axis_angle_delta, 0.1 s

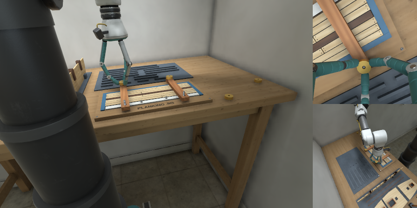R 327 -120 865, 0 0 -100, 86 50 0, 19, tips 0 -18 198, 14 6 199, -12 8 199. Base. Camera -242 -130 1070, 86 -17 -49, -23 -97 -6

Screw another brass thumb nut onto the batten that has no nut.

position: -0.1 -0.2 0.0; rotation: 0.00 0.00 -1.00 32.4; gripper: 0.4; thumb: 0.0 1.1 -0.3; index: -1.3 -0.9 -0.5; middle: 1.3 -1.0 -0.5
base: 0.0 0.0 0.0
